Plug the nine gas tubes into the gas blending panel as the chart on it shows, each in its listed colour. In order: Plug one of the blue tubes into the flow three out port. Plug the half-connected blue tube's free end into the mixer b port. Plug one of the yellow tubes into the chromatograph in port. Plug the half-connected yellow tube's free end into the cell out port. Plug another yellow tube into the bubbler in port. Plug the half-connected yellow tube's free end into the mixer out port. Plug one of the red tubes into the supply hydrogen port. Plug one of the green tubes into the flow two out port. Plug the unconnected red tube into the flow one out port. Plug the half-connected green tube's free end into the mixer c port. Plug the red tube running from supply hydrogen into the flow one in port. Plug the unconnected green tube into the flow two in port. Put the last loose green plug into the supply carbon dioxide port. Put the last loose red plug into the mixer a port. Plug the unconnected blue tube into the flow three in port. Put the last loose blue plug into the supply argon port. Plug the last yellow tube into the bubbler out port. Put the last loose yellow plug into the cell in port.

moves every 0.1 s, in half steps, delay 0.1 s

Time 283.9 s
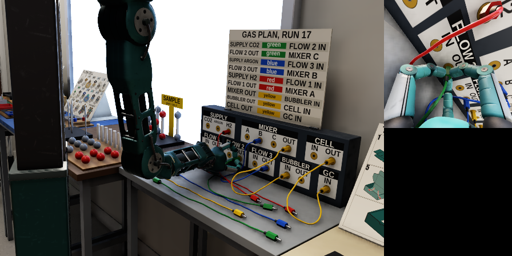C513 R542598576577513562557444440010t500487635i511506636m488507636e468569479

R518500514
R519500515500500503500
R520502514
R515502511499500501500t500517487
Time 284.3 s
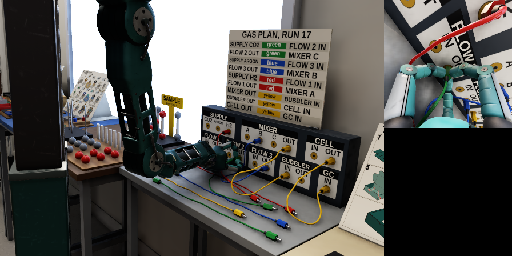C513 R544598577577515562558444441010t500487635i511506635m487507635e469569480

R508500506t500511492i484491486m517490486
R505500503t500500498i498499496m504498496
R503500500t500491501i508505500m494504500
R501500499t500490502i510506501m491505501
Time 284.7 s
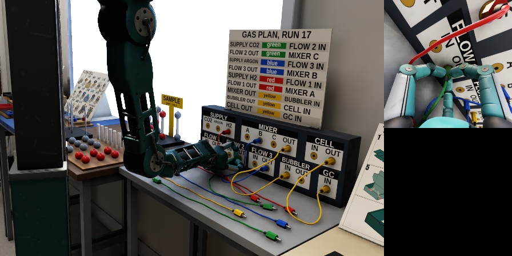C513 R544598577577515562558444441013t500484635i512507634m487507635e469569480

R499498499t500490502i511506502m490506502
R496498498t500493501i505503502m495503502
hold
Ri499500500m501500500
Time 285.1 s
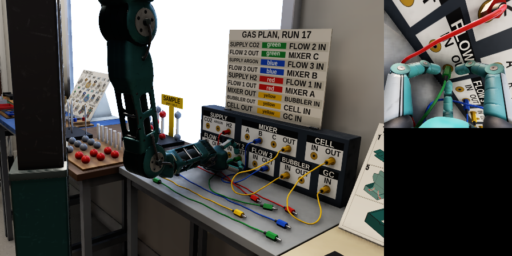C513 R543598576577515562558444441034t500474637i521512637m479512637e468569479

hold
Rt500501500
R499500499t500499500i501501500m499501500
R487500488t500499500
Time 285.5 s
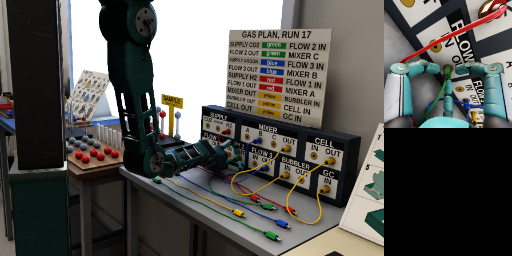C513 R543598576577515562558444441033t500474637i521512636m479512637e468569479

R473498479t500499500
R466496474
R466494474t500501500
R465494475
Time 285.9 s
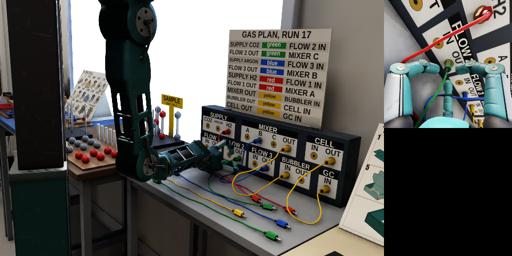C513 R537597571577516562559445441035t500473637i522513637m478513637e463570473

R460496476500502500500
R455494476499508501500t500501500
R448492474496512504500
R445488474497514505500
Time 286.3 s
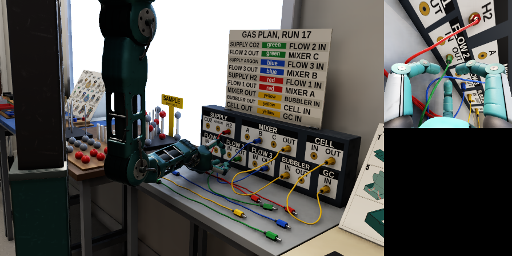C513 R527596566580518557556444439034t500475637i522513637m478513637e458570465

R446484475497514505500
R448478474495514507500
R449470473497516508500
R451460474497518508500
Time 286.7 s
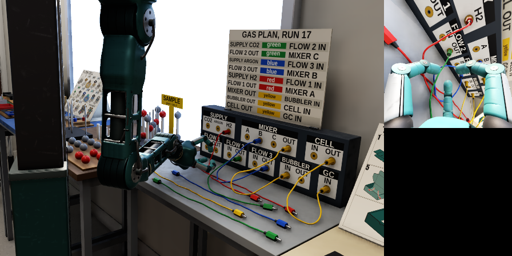C513 R515591560584524548552445435034t500475637i522513637m478513637e456570457

R453456474495518507500
R462458475497514505500
R470464481498508504500
R482480489
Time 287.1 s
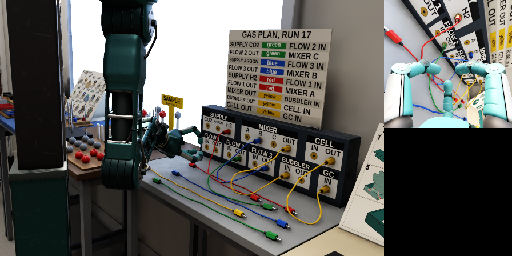C513 R506582555588529539548446431034t500475637i522513637m478513637e459569455

R495494497500502500500
hold
R501500501
R501502501t500499500i501501500m499501500
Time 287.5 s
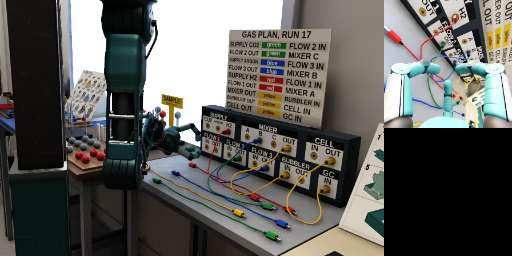C513 R506582554588529538548446431034t500475637i522513637m478513637e459569455

R499508511499492501500
R497514521496484504500
R499516520493474507500
R500514518490464509500
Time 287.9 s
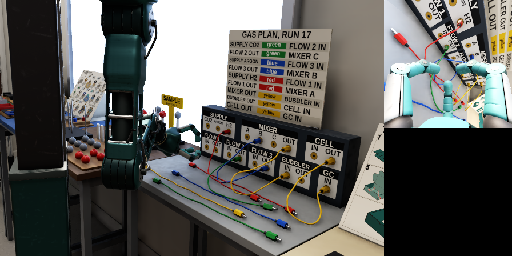C513 R505585558580534549559445441036t500474637i523513637m477513637e458569456

R500512516488458511500
R500512518488454511500
R500516524487448512500
R500516527486444515500
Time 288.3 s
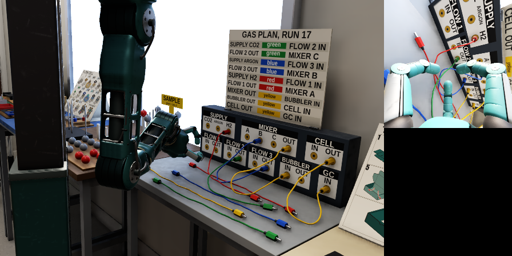C513 R505588562559544568578446467036t500474637i523513637m477513637e456570460

R501516528486440515500
R501516528484440515500
R501516528484442515500
R501516528485446513500
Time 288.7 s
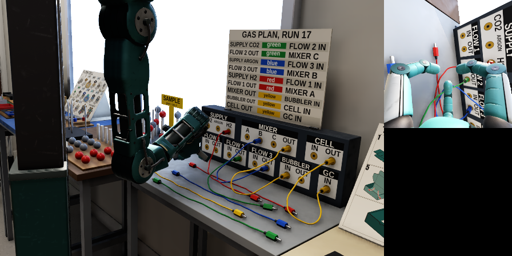C513 R504591569520556580588454509036t500474637i523513637m477513637e466570476

R500518530488458511500
R498520531493474507500
R496514520496488504500
hold
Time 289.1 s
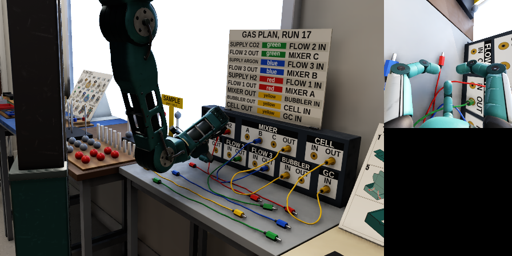C513 R503595574499561579586461531036t500474637i523513637m477513637e476567486

R500498500499500499500
hold
R500500500500500500500
R500504503499500501500
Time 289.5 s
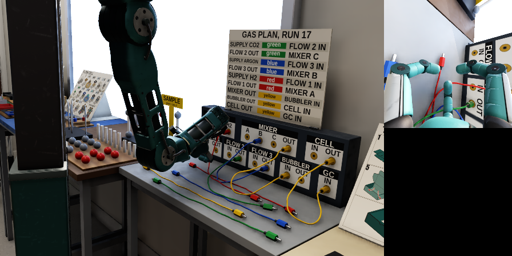C513 R503595574499561579586460532036t500474637i523513637m477513637e476567486

R500510516493502501500
R501516528486504499500
R501524537476506500500
R500530543470506500500
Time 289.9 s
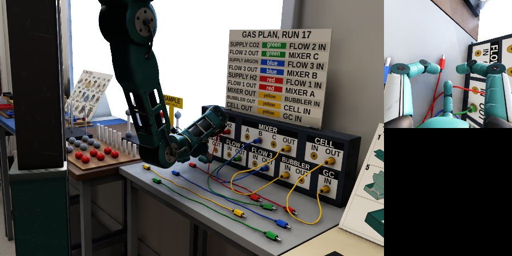C513 R503599579501570572587464534036t500474637i523513637m477513637e478565493

R501532537479504500500
R501532526490502501500
R500526516497502500500
R499518508
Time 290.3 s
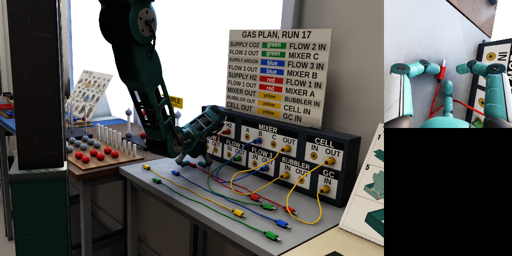C513 R503606586502577564588468535036t500474637i523513637m477513637e481562500

R500510503
hold
Rt500499500
Rt500503500i497498500m503498500
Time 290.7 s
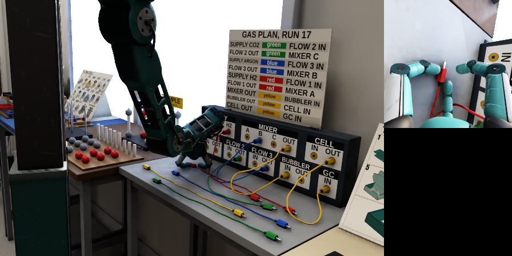C513 R503607586502577564588468535036t500474636i523513637m477513637e481561500

Rt500505500i495497500m505497500
hold
Rt500504501i495497500m505497500
Ri495497500m505497500
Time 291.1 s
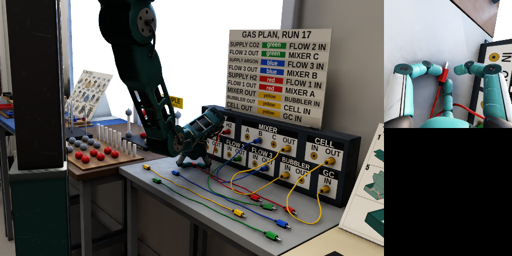C513 R503607586502577564588468535025t500479636i518510637m482511637e481562500

Rt500503501m505497500
Rt500504500i495497500m500500499
Rt500499499i495497499
Ri495497500
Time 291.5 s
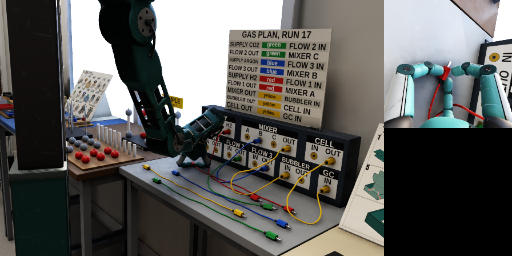C513 R503607586503577564588468535018t500482637i512507637m484509636e481562500

Rt500502499i499499499m503498499
R500500500t500505498i497498497m507496497
Rt500506498i497498496
Ri498499498
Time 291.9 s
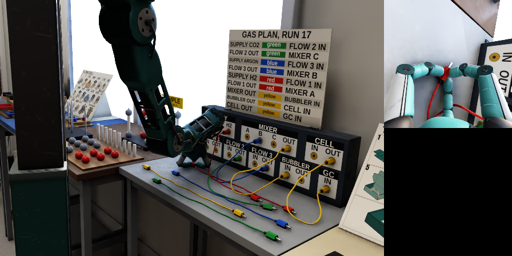C513 R503607586503577564588468535013t500482636i509505634m486508636e481562500

R500492500t500503499m504498498
R500484500
R500476500t500503498m505497498
R501474501t500504498
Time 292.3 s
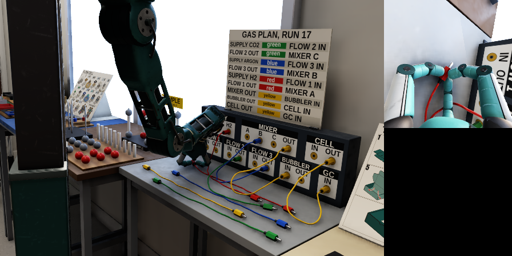C513 R503604586503577564588468535012t500483637i508505633m486508636e481562500

R501482501
Rm505497497
hold
hold
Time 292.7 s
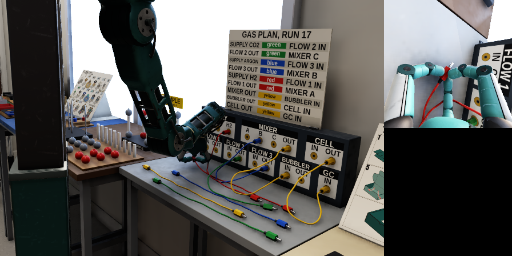C513 R504602586503577564588468535012t500483637i508505633m486508637e481561501

hold
R497486500500518500500
R497474503501536499500
R501478510501550499500
R510488518501560499500
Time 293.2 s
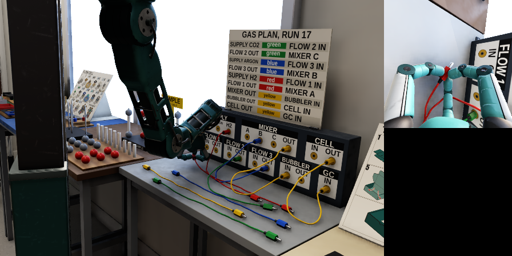C513 R504599587515576563593467519012t500483637i508505633m486508637e477563498

R514494522503564497500
R517498522503564497500
R519500521503562497500t500504497i499499499m506497496
R521500521502562496500t500505497i498499499m507496496
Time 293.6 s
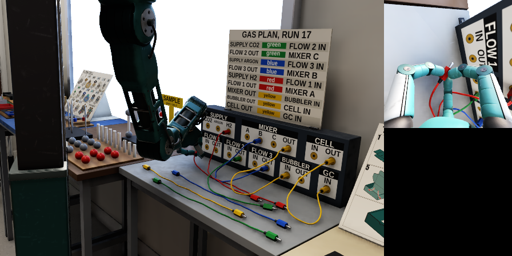C513 R508597591543575550590466474012t500483637i508505633m486508637e473564499

R526502523500560497500t500506496i497498498m507496495
R530504524501554499500m508495495
R537504523501532499500t500507495m509495493
R538504522501510499500
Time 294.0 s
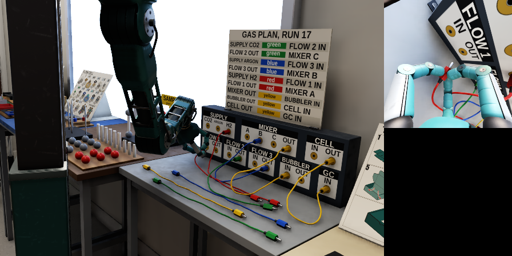C513 R514598595561574528571464440010t500483637i506503632m486508637e472560507

R526502512t500506496i500500501m508495494
Ri502501502m507496495
hold
Ri502501502
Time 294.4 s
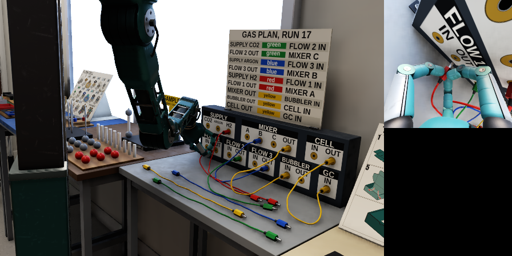C513 R519598598562574528570464438010t500483637i506503632m486508637e474559509

Rm507495495
hold
R503502503500502500500
R507502505
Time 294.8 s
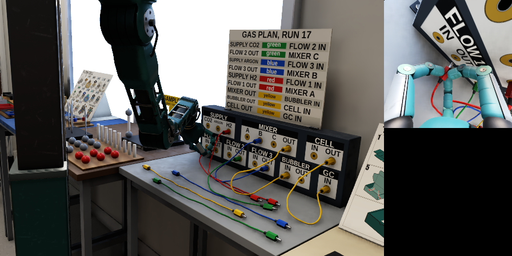C513 R519598598562574528570464438011t500483637i507504633m486508637e474559509

R507502507501504499500
R507504507501504499500
R507504507501504499500
R508500506
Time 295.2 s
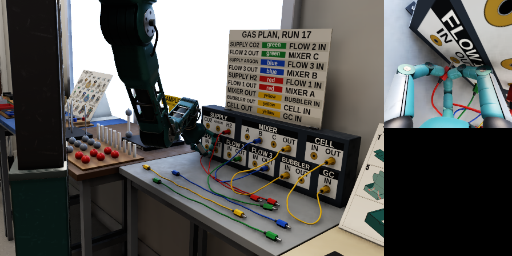C513 R520599599563573527568464436011t500483637i507504633m486508637e475558511

R507500505
R510498505
R507498505506496492500
R503496503517488480500
